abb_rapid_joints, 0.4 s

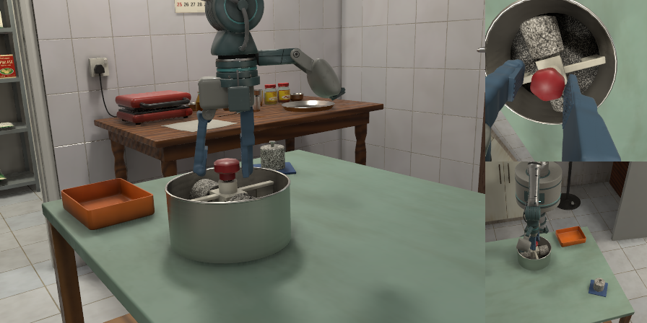R joints -8 55 77 1 47 104, 688 97 898, 0 1 -100, 99 -12 0, 57. Torso joints 246. Camera 577 -661 1101, 14 96 -24, 99 -16 -5
MoveAbsJ [-8.2,55.1,77.1,0.7,47.3,104.4], vmax, fine, tool0;
g_MoveTo 57.2;
Set_torso [246.0];

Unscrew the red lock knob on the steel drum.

MoveAbsJ [-7.9,54.5,78.3,0.1,46.2,114.9], vmax, fine, tool0;
g_MoveTo 25.2;
